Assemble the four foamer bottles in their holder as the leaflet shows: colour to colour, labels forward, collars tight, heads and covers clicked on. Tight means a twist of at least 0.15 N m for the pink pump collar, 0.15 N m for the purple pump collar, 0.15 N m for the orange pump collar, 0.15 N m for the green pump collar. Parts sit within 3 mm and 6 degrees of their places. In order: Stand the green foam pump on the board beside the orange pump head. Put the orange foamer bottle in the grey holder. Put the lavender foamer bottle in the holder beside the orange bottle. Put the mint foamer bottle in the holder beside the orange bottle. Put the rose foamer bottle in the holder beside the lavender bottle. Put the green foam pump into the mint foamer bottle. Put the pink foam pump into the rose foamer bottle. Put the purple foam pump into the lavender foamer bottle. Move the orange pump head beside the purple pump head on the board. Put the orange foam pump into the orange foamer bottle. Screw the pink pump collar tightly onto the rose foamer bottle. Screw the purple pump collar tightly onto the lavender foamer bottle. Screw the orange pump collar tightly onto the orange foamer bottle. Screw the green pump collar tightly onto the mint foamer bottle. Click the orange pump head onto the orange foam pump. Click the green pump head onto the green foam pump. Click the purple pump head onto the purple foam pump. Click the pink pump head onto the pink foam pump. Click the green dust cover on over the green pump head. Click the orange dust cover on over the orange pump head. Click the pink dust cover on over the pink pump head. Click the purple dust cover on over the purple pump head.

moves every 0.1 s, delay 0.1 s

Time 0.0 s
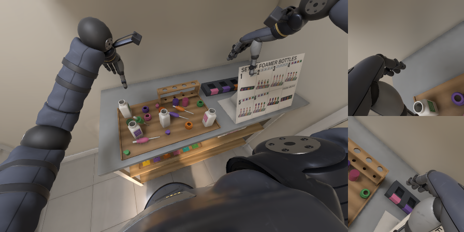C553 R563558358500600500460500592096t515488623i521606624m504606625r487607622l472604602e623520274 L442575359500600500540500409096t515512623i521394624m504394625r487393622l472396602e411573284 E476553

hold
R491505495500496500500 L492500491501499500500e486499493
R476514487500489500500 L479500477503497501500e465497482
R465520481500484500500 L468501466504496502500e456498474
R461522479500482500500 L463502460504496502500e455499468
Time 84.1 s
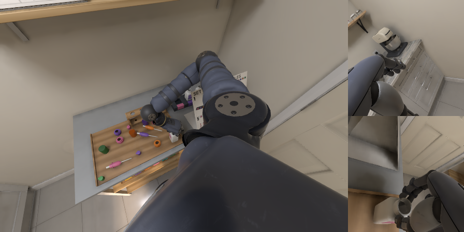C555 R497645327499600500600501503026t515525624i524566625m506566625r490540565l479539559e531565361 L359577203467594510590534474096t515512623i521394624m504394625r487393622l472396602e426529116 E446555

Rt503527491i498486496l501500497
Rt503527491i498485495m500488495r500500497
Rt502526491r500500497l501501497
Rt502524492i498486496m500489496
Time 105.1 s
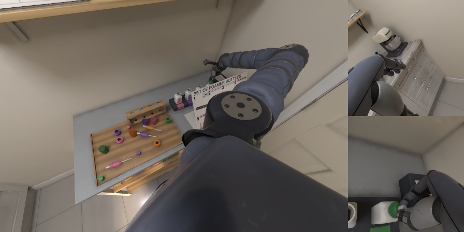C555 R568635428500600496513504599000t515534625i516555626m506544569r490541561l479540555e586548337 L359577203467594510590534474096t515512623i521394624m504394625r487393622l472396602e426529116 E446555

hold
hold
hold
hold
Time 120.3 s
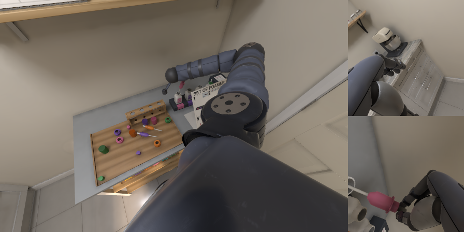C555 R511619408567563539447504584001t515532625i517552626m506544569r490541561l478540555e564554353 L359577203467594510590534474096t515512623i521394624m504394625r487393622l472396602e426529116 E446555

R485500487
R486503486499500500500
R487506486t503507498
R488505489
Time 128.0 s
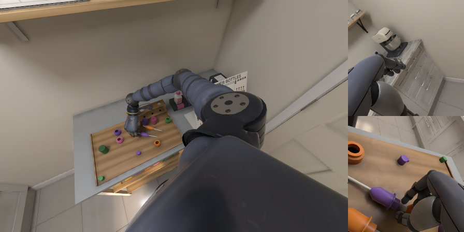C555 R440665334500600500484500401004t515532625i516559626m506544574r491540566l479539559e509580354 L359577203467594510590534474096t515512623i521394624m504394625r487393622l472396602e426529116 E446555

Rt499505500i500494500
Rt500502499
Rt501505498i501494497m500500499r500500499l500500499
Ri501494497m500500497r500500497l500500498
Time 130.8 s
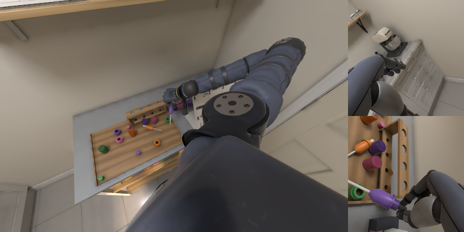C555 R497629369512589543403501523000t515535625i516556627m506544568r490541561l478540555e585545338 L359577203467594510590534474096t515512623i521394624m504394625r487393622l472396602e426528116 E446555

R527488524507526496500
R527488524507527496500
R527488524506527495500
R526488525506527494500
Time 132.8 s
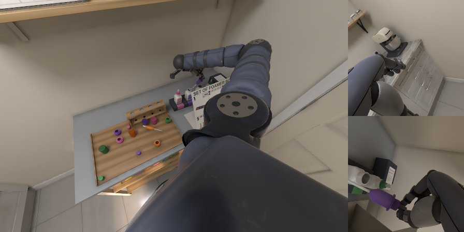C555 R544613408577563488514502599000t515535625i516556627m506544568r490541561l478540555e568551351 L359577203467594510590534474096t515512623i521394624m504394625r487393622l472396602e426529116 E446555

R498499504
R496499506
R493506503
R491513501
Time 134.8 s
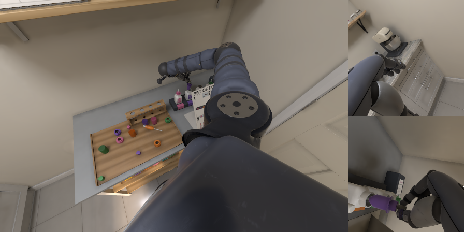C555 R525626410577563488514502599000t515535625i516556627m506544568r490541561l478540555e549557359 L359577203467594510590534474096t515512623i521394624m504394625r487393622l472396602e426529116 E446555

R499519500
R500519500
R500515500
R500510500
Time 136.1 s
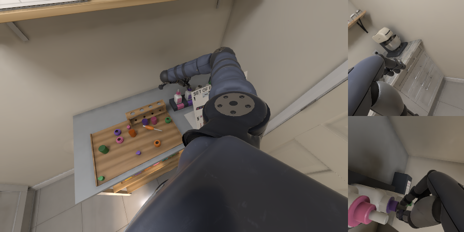C555 R525636410577563488513502599002t515533626i516555627m506544568r490541561l478540555e545560359 L359577203467594510590534474096t515512623i521394624m504394625r487393622l472396602e426529116 E446555

Rt500496499i499509499m500500501r500500501l500500501
Rt500488498i498518498m500500503r500500502l500500502
Rt500482499i499522498m500500504
Rt501487499i500516499m500500502r500500502l500500502
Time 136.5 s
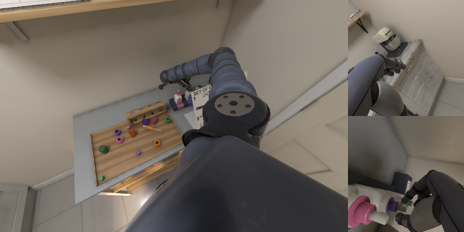C555 R525636410577563488513502599014t515525625i515566625m506544570r490541562l478540556e545560359 L359577203467594510590534474096t515512623i521394624m504394625r487393622l472396602e426529116 E446555

Ri500507500m500500502r500500502
Rt500499500m500500503r500500502
Rr500500502l501500501
hold
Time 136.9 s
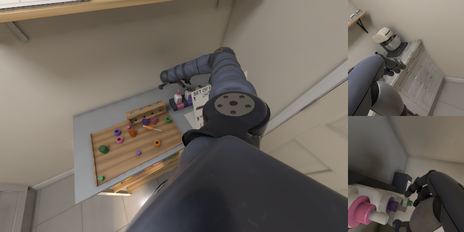C555 R525636410577563488513502599030t515516624i515578625m506543573r490541565l478540558e546560359 L359577203467594510590534474096t515512623i521394624m504394625r487393622l472396602e426529116 E446555

Rt500501500l501499501
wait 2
R499495500500499500500l500499501
R495481498500497501500
R490472495500493504500
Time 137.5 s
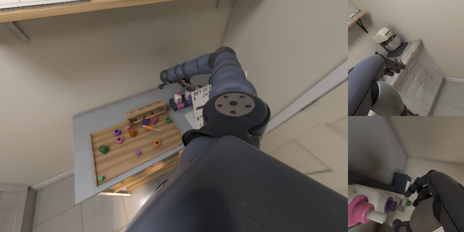C555 R524632410576564490511502599029t515516624i515578625m506544574r490540566l479539560e547559359 L359577203467594510590534474096t515512623i521394624m504394625r487393622l472396602e426529116 E446555

R482476491499486509500
R475484488498480511500
R472491487498477512500
R471495487497477513500
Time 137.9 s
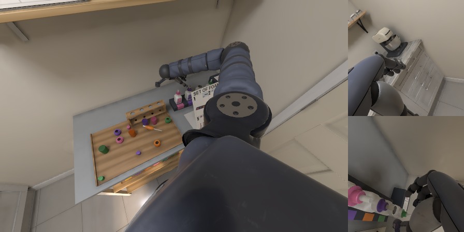C555 R514625406566575508483504598029t515516624i515578625m506544574r490540566l478539560e557554356 L359577203467594510590534474096t515512623i521394624m504394625r487393622l472396602e426529116 E446555

R471498487495477513500
R471499488494477512500
R471499488493477511500
R471499488492477511500
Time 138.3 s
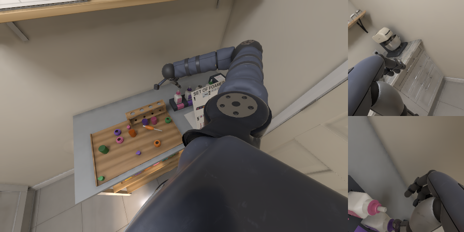C555 R502624402549585521453505588029t515516624i515578625m506544574r490540566l478539560e563553354 L359577203467594510590534474096t515512623i521394624m504394625r487393622l472396602e426529116 E446555

R471499489492477511500
R471500489491478510500
R472501490489478508500
R471500491488477507500
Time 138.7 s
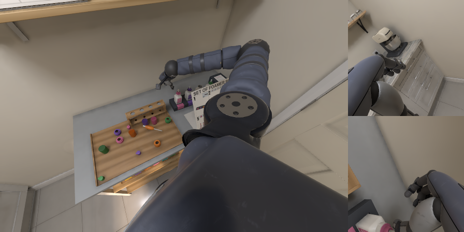C555 R487624396526594521422507563029t515516624i515578625m506544574r490540566l478539560e567551352 L359577203467594510590534474096t515512623i521394624m504394625r487393622l472396602e426529116 E446555

R470499491488477507500
R470500491488477506500
R470500491488477505500e482500510
R469500491487477504500
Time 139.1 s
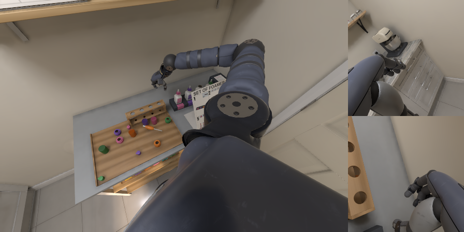C555 R475625392514598512407509535029t515516624i515578625m506544574r490540566l478539560e564552353 L359577203467594510590534474096t515512623i521394624m504394625r487393622l472396602e426529116 E446555

R469500492487477502500
R470504491487477500500
R470508491487477500500
R472515491487477499500
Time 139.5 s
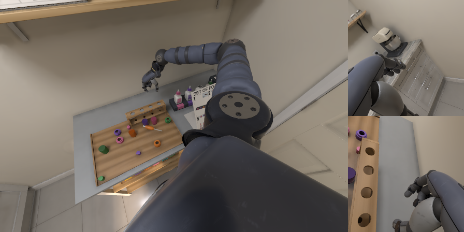C555 R459626387510599494401510494029t515516624i515578625m506544574r490540566l478539560e546555360 L359577203467594510590534474096t515512623i521394624m504394625r487393622l472396602e426529116 E446555

R476521493488477497500
R481527495488478497500
R488534497490481497500
R494539499493486497500e450524492
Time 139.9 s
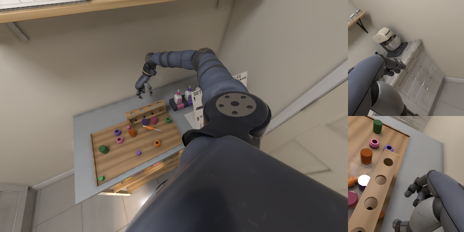C555 R451638384519596481409510461029t515516624i515578625m506544574r490540566l478539560e522565360 L359578203467594510590534474096t515512623i521394624m504394625r487393622l472396602e426529116 E446555

R498543500497493498500e462523490
R500539500500498499500
R502523500
hold
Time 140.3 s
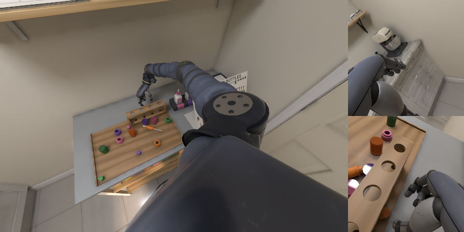C555 R451653384522595479412510454029t515516624i515578625m506544574r490540566l478539560e510574356 L359577203467594510590534474096t515512623i521394624m504394625r487393622l472396602e427529116 E446555

hold
hold
R502509499
R505519497t500508499i501493499m500500499l501501499
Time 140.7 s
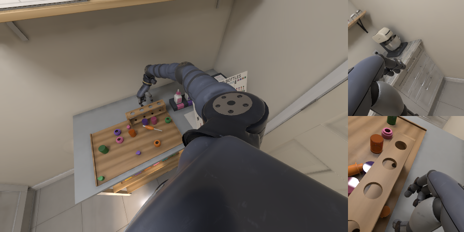C555 R451654384522596480412511455029t515516624i515578625m506544574r490540566l478539560e510574356 L359577203467594510590534474096t515512623i521394624m504394625r487393622l472396602e426529116 E446555

R507523495t500503500i500497500m499500500l501500500
R508521495t501508499i501492499m500500499l500500499
R507518495t501516497i502484497m500500497r500500497l500500498
R506515495t500498501i500501501m500500501r500500501l500500501
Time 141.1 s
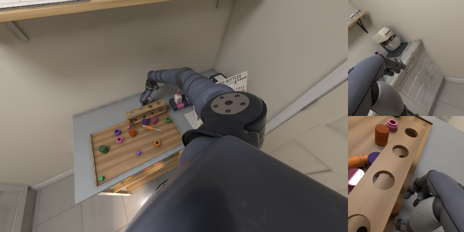C555 R454663382522595480412511455019t515523624i516571624m506543574r490540566l479539559e510578355 L359577203467594510590534474096t515512623i521394624m504394625r487393622l472396602e426529116 E446555

R504511495t499493501m500500501r500500501l500500501
R503507496m500500502
R502504498
hold
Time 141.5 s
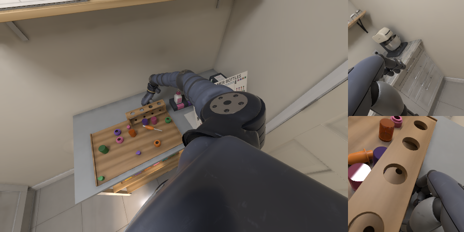C555 R456667380522596480411510455024t515519624i515573626m506543574r490540566l478539560e512581354 L359577203467594510590534474096t515512623i521394624m504394625r487393622l472396602e426529116 E446555

hold
Rt501510500i500491500
Rt501503500i500497499
R501501500501500500500t501507499i501492498m500500499r500500499l501500499
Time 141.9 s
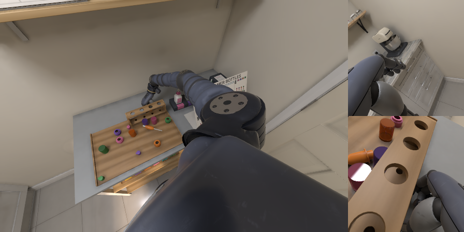C555 R456667380522596480411510455016t515525624i515569626m506543574r490540566l478539560e512581354 L359577203467594510590534474096t515512623i521394624m504394625r487393622l472396602e426529116 E446555

Rt500511498i501489497m500500497r500500497l501500497
Rt501512498i501489498
Rt500509498m500500497r500500497l501500497
Ri500494499m500500497r500500497l501501497
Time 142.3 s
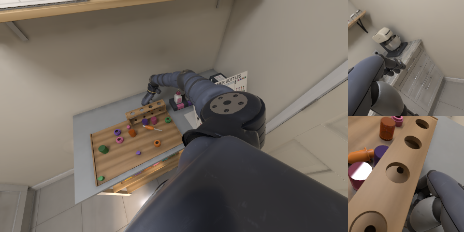C555 R456667380521596481411511455006t516532623i516562624m506543571r490540563l479539557e513581354 L359577203467594510590534474096t515512623i521394624m504394625r487393622l472396602e426529116 E446555

Rt500507498i500493498m500500497
Ri501492498m500500497r500500497l500500498
Rm500500497r500501497l500500498
Rm500500497l500500498
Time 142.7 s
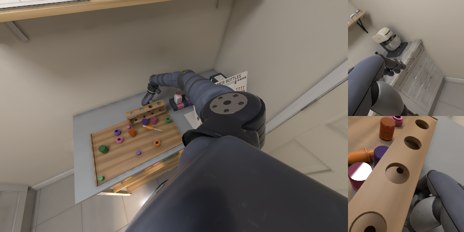C555 R456667380521596481411511455006t515532623i516561624m506544567r490540559l479540554e513581354 L359577203467594510590534474096t515512623i521394624m504394625r487393622l472396602e426529116 E446555

Rt501508498m500500497r500501497l500501498
Rm500500497
hold
Ri501492498m500501499r500501499l500501499
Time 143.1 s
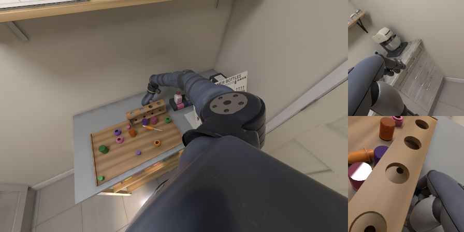C555 R456667380521596481411511455006t515532623i516561624m507544563r490541557l478541552e513581354 L359577203467594510590534474096t515512623i521394624m504394625r487393622l472396602e426529116 E446555

R500500501
R498499503
R497499505
R496500506
R496500507
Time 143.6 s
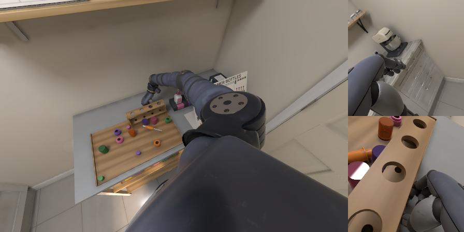C555 R455667381521596481411511455006t515532623i516561624m507544563r490542556l478541551e509582353 L359577203467594510590534474096t515512623i521394624m504394625r487393622l472396602e426529116 E446555

R497499506
R498497504
R499495503
R499495502
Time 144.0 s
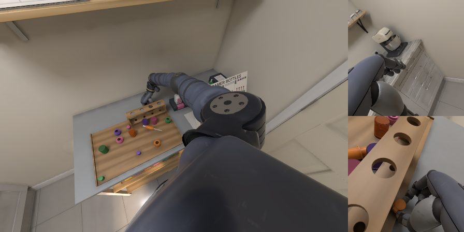C555 R454666384521596481411511455006t515532623i516561624m507544563r490542556l478541551e505582352 L359577203467594510590534474096t515512623i521394624m504394625r487393622l472396602e427529116 E446555

R500497501
R500499500
hold
hold
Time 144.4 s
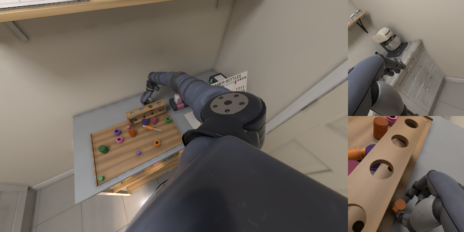C555 R454665384521596481411511455006t515532623i516561624m507544563r490542556l478541551e505582352 L359577203467594510590534474096t515512623i521394624m504394625r487393622l472396602e426529116 E446555

R497487505
R493474511
R491463514
R492457512
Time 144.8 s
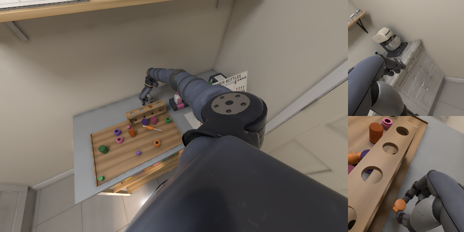C555 R451655388521596481411511455006t515532623i516561624m507544563r490542556l478541551e503577353 L359577203467594510590534474096t515512623i521394624m504394625r487393622l472396602e426529116 E446555

R496455508500503500500e518472515
R499457501499506500500e531470516
R504465491499509500500
R507476480500511501500
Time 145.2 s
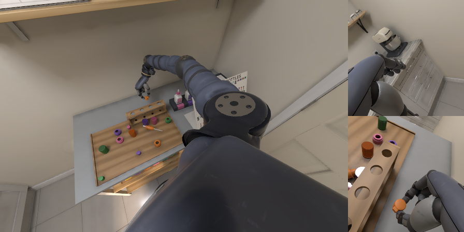C555 R450639389520596479409511460006t515532623i516561624m507544563r490542556l478541551e511568358 L359577203467594510590534474096t515512623i521394624m504394625r487393622l472396602e426528116 E446555

R509482474500512501500
R511487465499513501500
R514493457499516501500t500508498i501491497m500501499r499501499
R516497452499517501500
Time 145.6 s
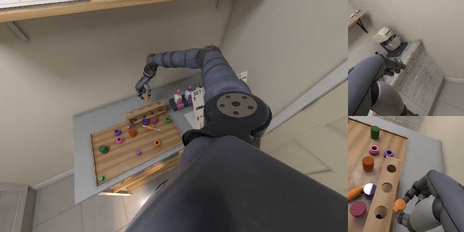C555 R455632374514596476402510483006t515532623i516561624m507545563r490542556l478541551e539559361 L359577203467594510590534474096t515512623i521394624m504394625r487393622l472396602e426529116 E446555

R516499450499517501500
R513499450499518501500
R510500449499518501500
R504500451499517501500e517491495
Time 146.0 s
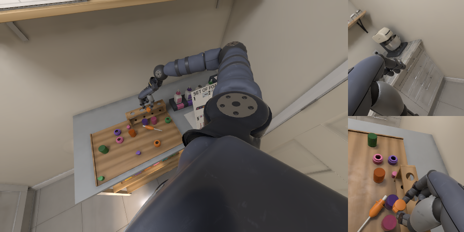C555 R461632352505596473401508509006t515532623i516561624m507545562r490543556l478541551e555555357 L359577203467594510590534474096t515512623i521394624m504394625r487393622l472396602e426529116 E446555

R498500454499516501500e506495498
R492502456499515500500e499508500
R487508458499516500500e488521502
R484518465500517501500
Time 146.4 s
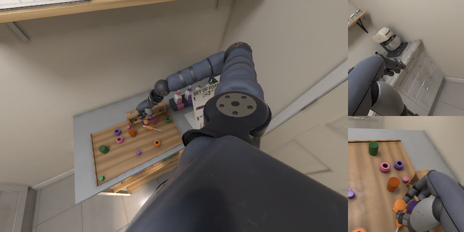C555 R458633332498596472406508532006t515532623i516561624m507545562r490543556l478541551e555558357 L359577203467594510590534474096t515512623i521394624m504394625r487393622l472396602e426529116 E446555

R486531475500518501500
R491542485500516501500
R496548493500511501500
R500548498500506501500
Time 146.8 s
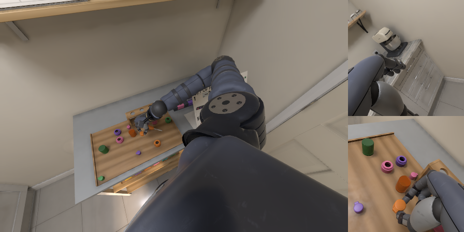C555 R453647325491596473414507551006t515532623i516561624m507545562r490543556l478541551e548568357 L359577203467594510590534474096t515512623i521394624m504394625r487393622l472396602e427529116 E446555

R501542500
R501531500
R500515500501500500500t501506499i501496499
hold
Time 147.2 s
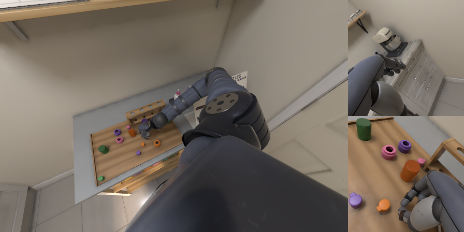C555 R453664324490596473416506554000t515539621i517553622m507545562r490543556l478541551e544579354 L359577203467594510590534474096t515512623i521394624m504394625r487393622l472396602e426529116 E446555

Rt499492503i498510504m500498512r500497510l501498509
Rt500496501i499505502m500498511l501498508
Rt500493502i499506502m500499507r500499506l500499505
R500499501500499500500t500493501i499506501m499500502r500500502l500500502
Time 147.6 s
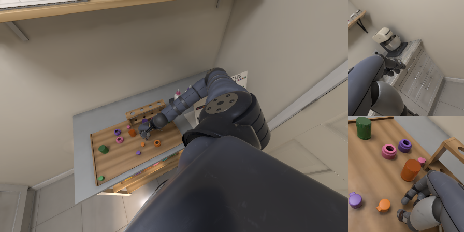C555 R453663324490596474416506554002t515535623i516560625m507543572r490540565l479539558e544579355 L359577203467594510590534474096t515512623i521394624m504394625r487393622l472396602e426529116 E446555

R500494503500492499500t500485501i499514501m499500502r500500502
R500490506501484497500t499479500i499520500
R500492507502478496500t500484500r500500501
R500495507502475496500
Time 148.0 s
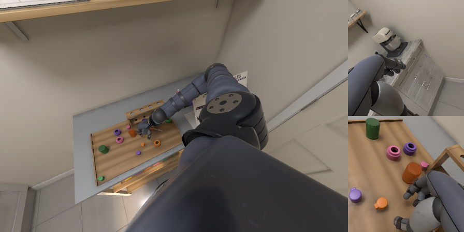C555 R454661326499597474407509535031t515515624i515579625m506543574r490540566l479539559e542572357 L359577203467594510590534474096t515512623i521394624m504394625r487393622l472396602e426529116 E446555

R500496508502474496500
R500497508502474496500
R500497508503474496500t500499500e470472508
R501497508504473496500e475479505
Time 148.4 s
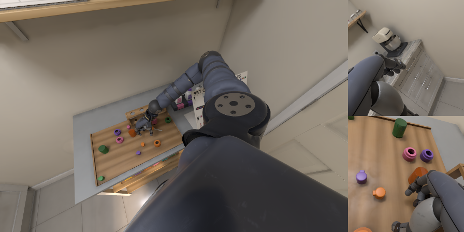C555 R454660329513597479401513502035t515512624i515582625m506543574r490540566l479539559e535564360 L359577203467594510590534474096t515512623i521394624m504394625r487393622l472396602e426529116 E446555

R501497508504473497500e485494501
R501498506504473497500e490501500
R502498506504473498500e490502500
R502498506504473498500e490501500
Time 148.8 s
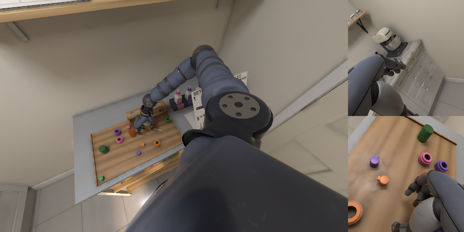C555 R455658333523597493409519463036t515512624i515582625m506543574r490540566l479539559e527559362 L359577203467594510590534474096t515512623i521394624m504394625r487393622l472396602e426528116 E446555

R501498506505473499500e488502499
R501498506505473499500e489502499
R503499507505474500500e490502499
R503499507505474500500e492499500
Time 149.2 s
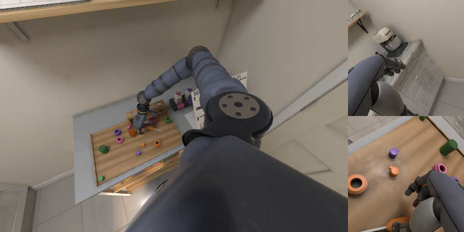C555 R456658337524596511434525429036t515512624i515582625m506543574r490540566l479539559e522560361 L359578203467594510590534474096t515512623i521394624m504394625r487393622l472396602e426529116 E446555

R503499507505474501500e492498500
R503499507505474501500
R503498507504474501500
R503498507504473502500
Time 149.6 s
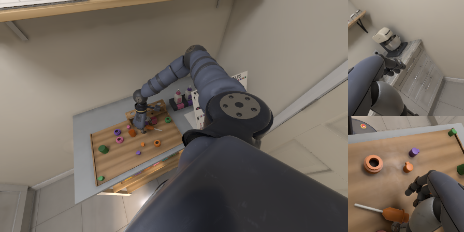C555 R457657341514595526467530410036t515512624i515582625m506543574r490540566l479539559e519559361 L359577203467594510590534474096t515512623i521394624m504394625r487393622l472396602e426528116 E446555

R503499508505473502500
R503499507504476502500e497496500
R502499504502485502500
hold
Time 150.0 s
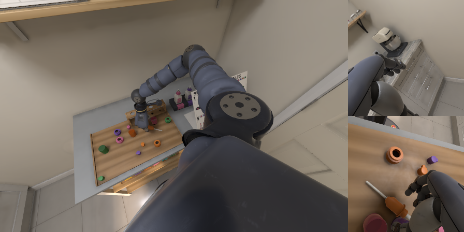C555 R457657344502594534496534406036t515512624i515582625m506543574r490540566l479539559e518559361 L359577203467594510590534474096t515512623i521394624m504394625r487393622l472396602e426529116 E446555

hold
hold
R500509501t500509500i500491500
R500518501t500512500i500488500
